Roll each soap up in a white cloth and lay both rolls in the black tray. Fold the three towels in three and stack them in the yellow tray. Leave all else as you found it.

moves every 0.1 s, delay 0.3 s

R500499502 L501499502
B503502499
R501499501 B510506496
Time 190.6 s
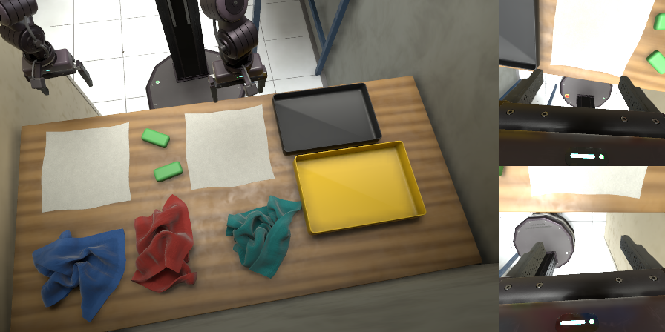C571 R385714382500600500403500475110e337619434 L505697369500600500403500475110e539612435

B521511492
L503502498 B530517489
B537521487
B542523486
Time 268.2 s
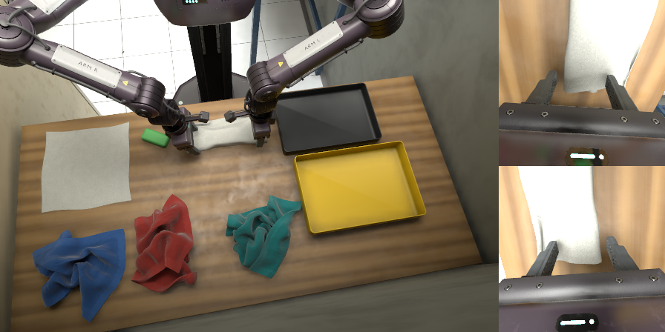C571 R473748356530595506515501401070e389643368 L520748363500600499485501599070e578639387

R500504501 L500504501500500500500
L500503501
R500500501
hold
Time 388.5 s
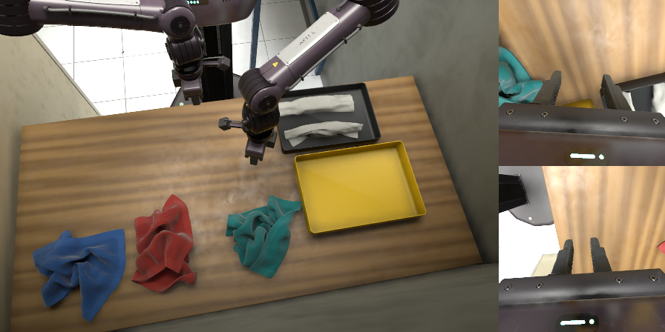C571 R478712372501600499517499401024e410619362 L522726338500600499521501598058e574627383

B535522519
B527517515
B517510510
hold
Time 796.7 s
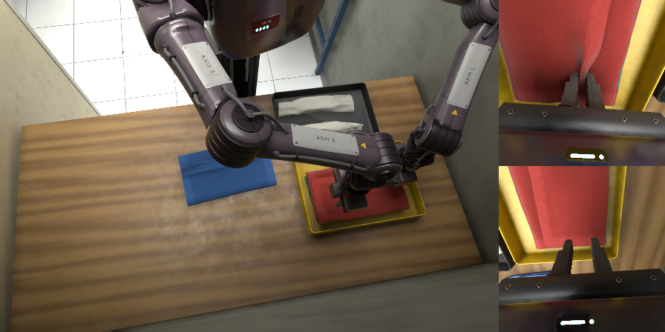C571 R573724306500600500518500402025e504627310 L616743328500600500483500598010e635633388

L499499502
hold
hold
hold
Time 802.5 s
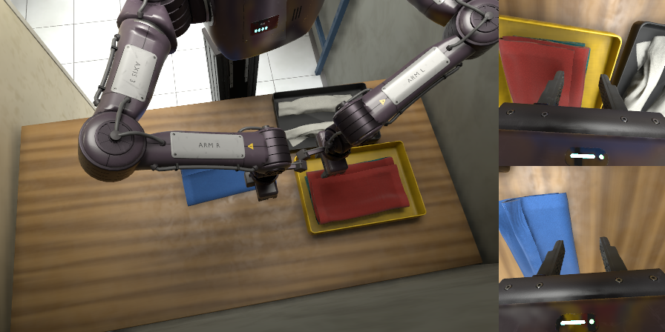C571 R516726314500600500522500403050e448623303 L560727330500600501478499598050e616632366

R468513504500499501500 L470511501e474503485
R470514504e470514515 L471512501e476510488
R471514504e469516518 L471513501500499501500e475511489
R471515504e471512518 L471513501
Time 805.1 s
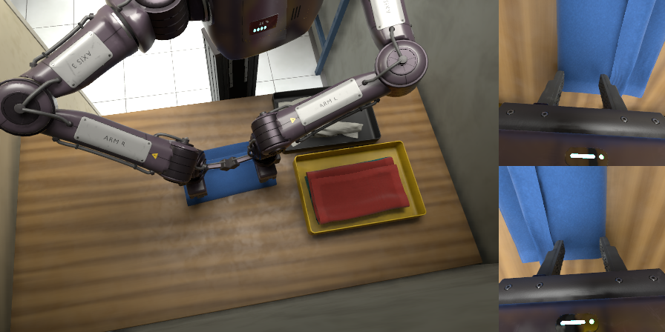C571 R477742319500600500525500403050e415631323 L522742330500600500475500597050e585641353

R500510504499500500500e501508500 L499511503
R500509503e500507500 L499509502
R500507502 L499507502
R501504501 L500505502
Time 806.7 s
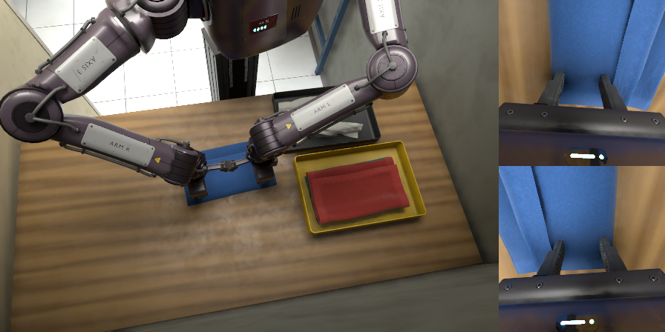C571 R476749320500600500525500403050e416635322 L521749331500600500475500597050e583645353

hold
R500500501500500500497 L501501501500500500497
R500501501
hold
L501501501
L501502501500500499497
R500501501500499500497
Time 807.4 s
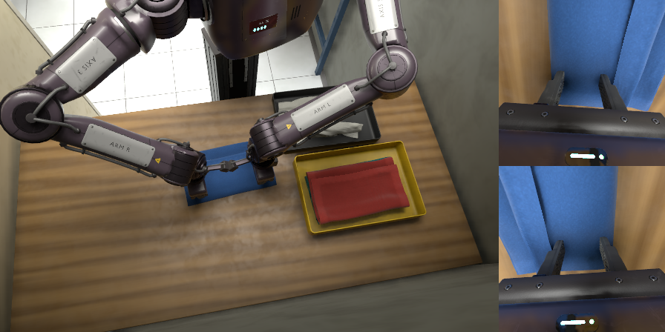C571 R476749320500600500525500403050e416635322 L521750331500600500475500597047e583645353

L500501502499500500497
R500501501500500500497
L501502501500500500497
R500501501500500500497
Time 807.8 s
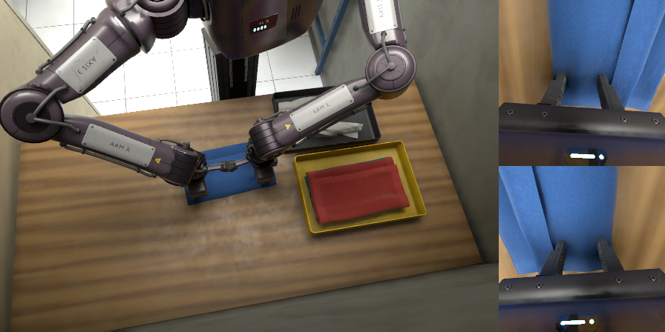C571 R476750320500600500526500403045e416635322 L521750331500600500475500597042e582646353

L501501501500500500497
R500501501499500500497
L501502501500500500497
R500501501500500500497
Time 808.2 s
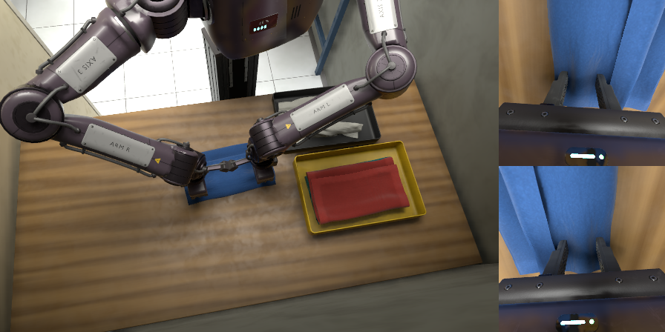C571 R476750320500600500525500403040e416635322 L521750331500600500475500597037e582646353

R500502501 L500502501500500500497
R500502501500500501497
R500501501 L501501501500500500497
R500501501500500500497
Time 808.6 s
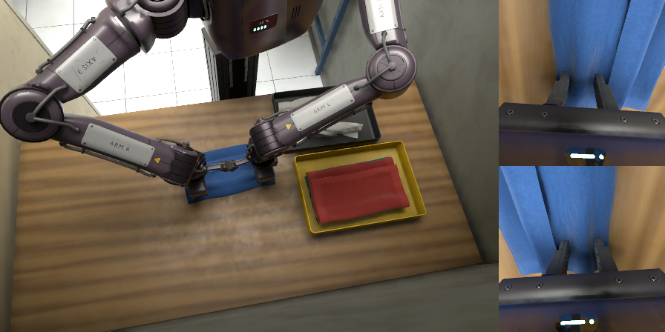C571 R476750320501600500525500403035e416635323 L521750331500600500475500597033e583646353

L501502501500500500497
R500501501500500500497
R500502501 L500502501500500500497
R500502501500500500497
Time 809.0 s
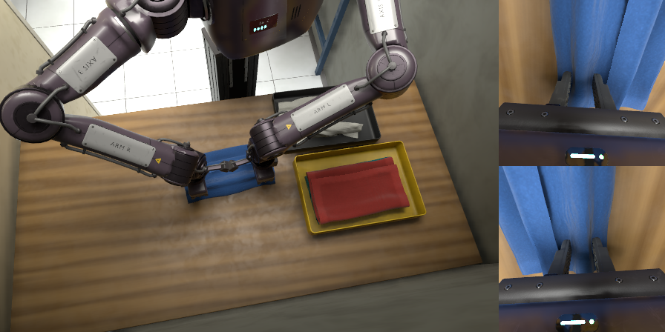C571 R476750320500600500525500403030e416635322 L521750331500600500475500597028e583646353

R500501501 L501502502500500500497
R500501501500500500497
L500502501499500499497
R500502501499500501497
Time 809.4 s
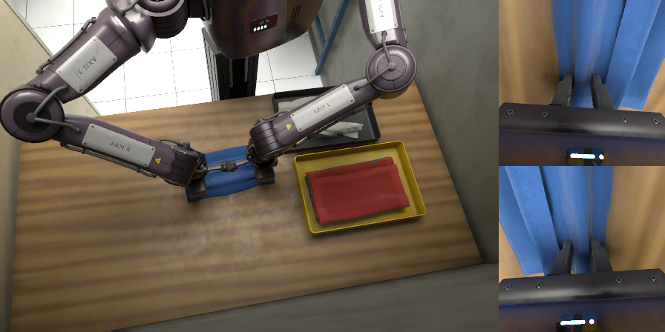C571 R476750320501600500525500403026e416635322 L521750331500600500475499597024e583646353

L501502501500500500497
R500501501500499500497
hold
R500502501500500500500
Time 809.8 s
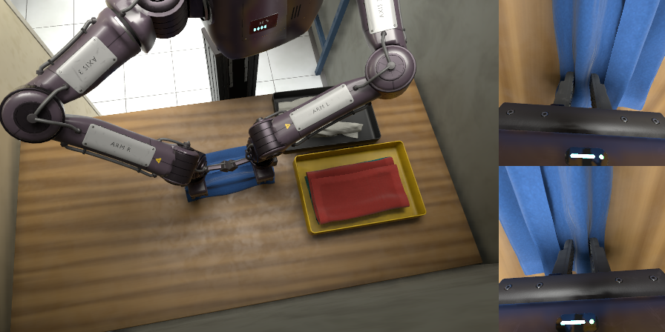C571 R476750320500600499525499403023e416635322 L521750331500600500475500597022e582646353

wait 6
R500501501500500500495 L501502501500500500495
hold
hold
L501501501
hold
R499502501500500500495 L501502501500499500495
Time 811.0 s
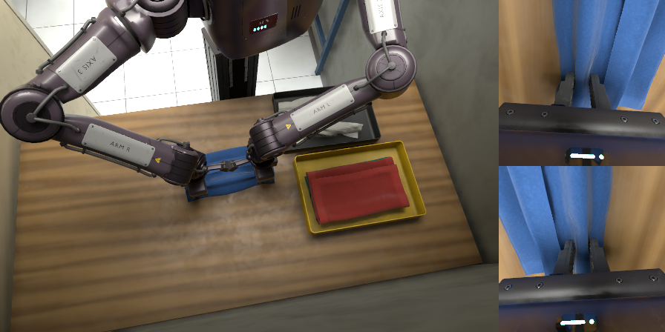C571 R476750320500600500525500403022e416635322 L521750331500600500475500597022e582646353

hold
hold
hold
R499501500500500501495 L501501501500500500495
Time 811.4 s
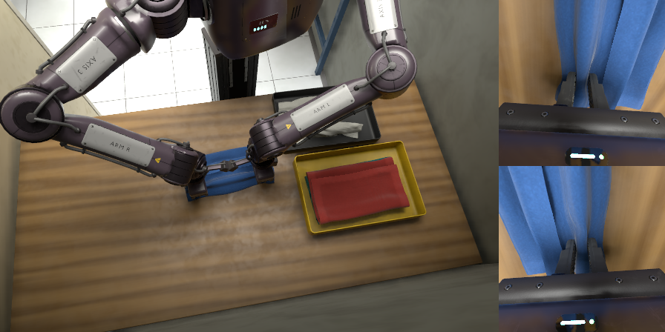C571 R476750320501600500525500403018e416635323 L521750331500600500475500597018e583646353

R499499500 L501499501
R499497500500500501504 L501497501499500499500
R499494501 L501494501
R499490501 L501490502500500500495
R499487501499500501504 L501487502500500500500
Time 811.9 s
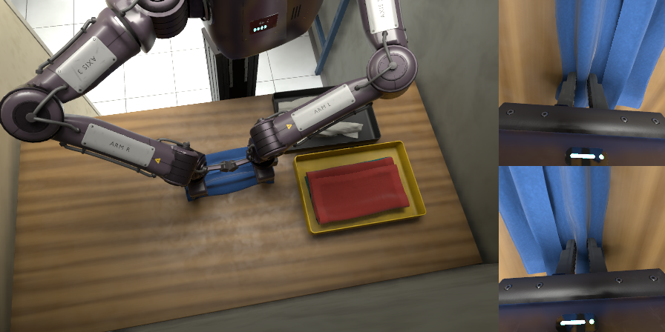C571 R476749320500600500525500403016e416635323 L521749331500600500475500597016e583645353

R500484503 L501484502499500500504
R499481503 L500482503
R499478504 L500479504
R499477505 L500476505
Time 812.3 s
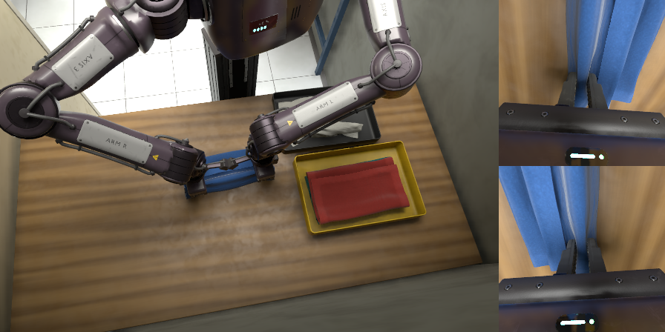C571 R476744320500600500525500403015e414633324 L521744331500600499475501597014e584643353

R499476504 L500475505
R499475504 L500475505e502483498
R499474504 L500474504e499479497
R500473503 L501473503e498474497
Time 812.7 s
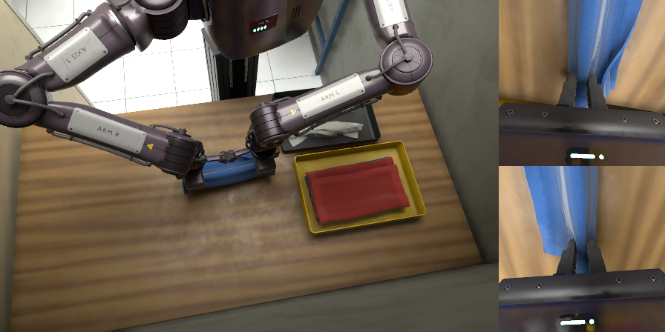C571 R476734322500600500525500403015e410631328 L521734333500600499475501597014e587638353

R501472502e499496502 L501472503e498467498
R501472502e497495504 L501472502e496463500
R500474502 L501474502e496468501
R500478502 L501477502e499478502
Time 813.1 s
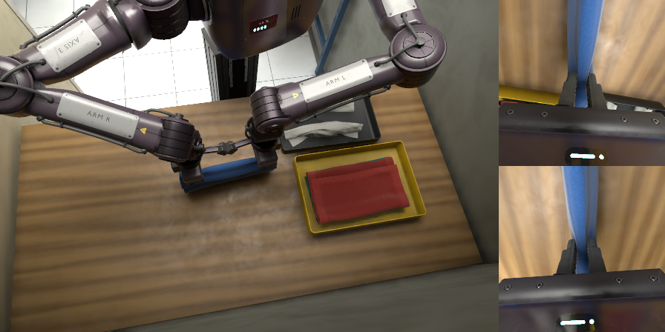C571 R476722322500600500525500403015e408628331 L521722334500600499475501597014e587626352

R501484501 L501485502
R501490501 L502490501
R501495501
hold
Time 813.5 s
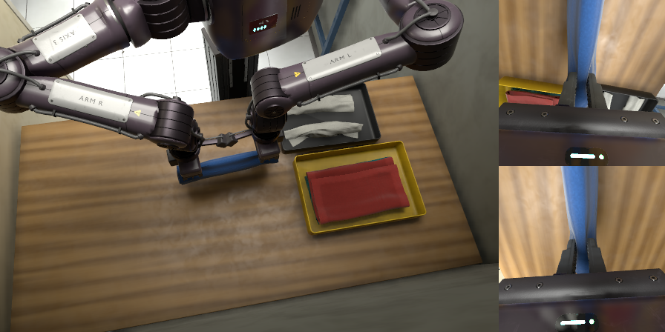C571 R476712323500600500525500403015e406627333 L521712334500600499475501597014e587616353

hold
hold
hold
hold
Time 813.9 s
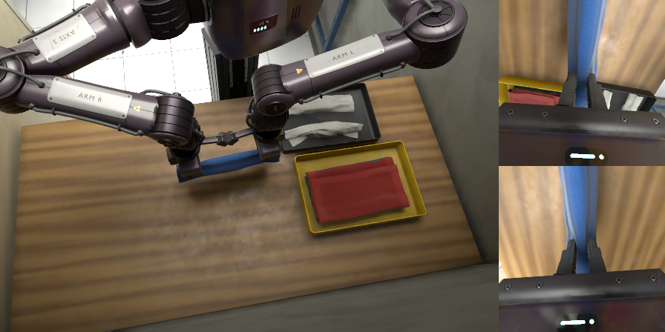C571 R476711323499600500525500403015e406627333 L521711334500600499475501597014e587615353

hold
hold
hold
hold
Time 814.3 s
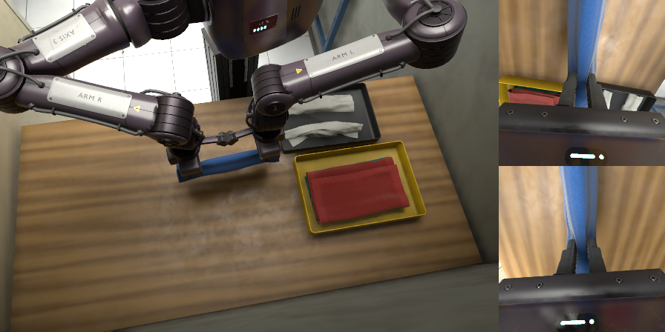C571 R476711323499600500525500403015e406627333 L521711334500600499475501597014e587615353

hold
hold
R503499501 L504499502e501494501
R507499502 L508499502e502491502
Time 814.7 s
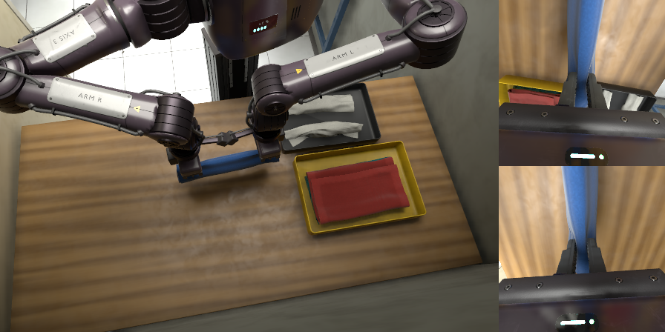C571 R476711323499600500525500403015e406627333 L521711334500600499475501597014e587615353

R513499503 L514498502500501500500e506489504
R519499503500501500500 L520498502e512490506
R526498503 L527498503
R532498504500501500500 L532498503501501500500
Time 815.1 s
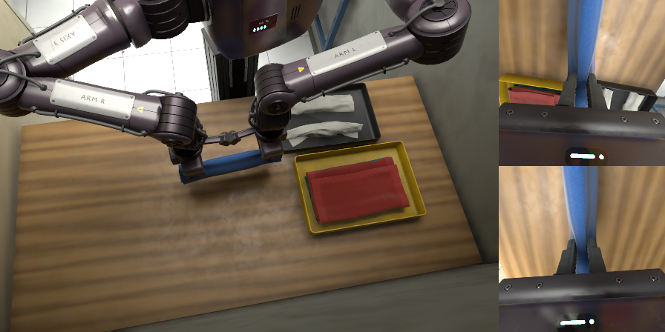C571 R479711323500600500525500403015e409626329 L524711334500600499475501597014e589612354

R537498505e541487467 L537498503
R540497505500501500500e548478468 L540498504500501499500
R540497505500502500500e550477474 L540498504
R540497505e549482479 L541498504500501500500
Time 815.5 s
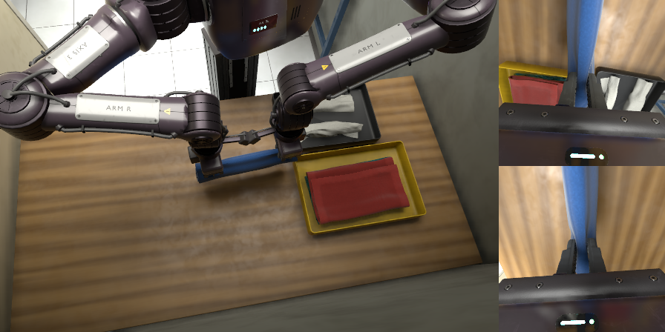C571 R490711324500600500524500403015e419625319 L535711334500600500476500597014e597610357

R540497505500501500500e547490483 L541497504500502500500
R540498505e547494487 L540497503
R541498505500501500500e546494491 L540499503501501500500e525502522
R541497505500502499500e546488496 L541498503501501500500e524503523
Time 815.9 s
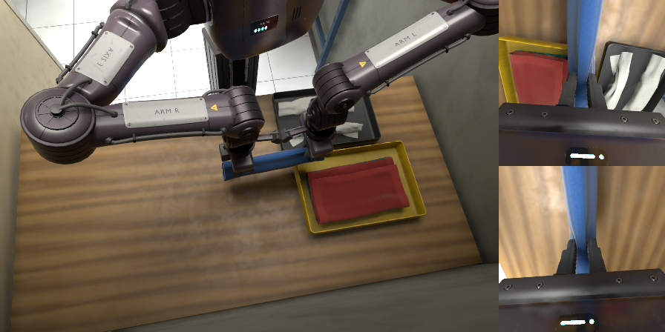C571 R510710325499600500522500402015e445615305 L556710335500600499478500598014e614606367

R541497505e544490499 L541498504500501499500
R540497505500501500500e541497500 L540497504500502499500
R539498505500502500500e540500502 L539498504
R539498505 L539498503500501500500
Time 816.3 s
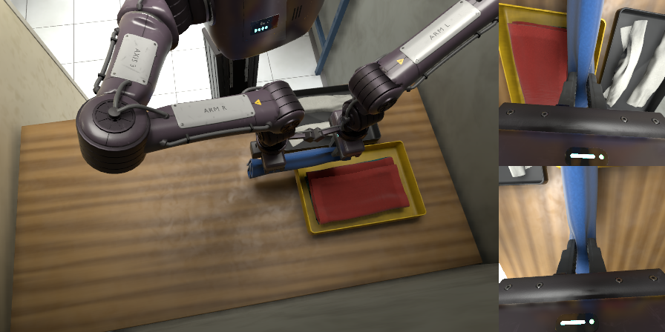C571 R526709326500600500520500402015e461612302 L572709335500600500480500598014e622607375

R537499505 L537499502
R535501504500501499500 L535501503500501499500
R531503504 L531503504500501499500
R527505504 L527504503
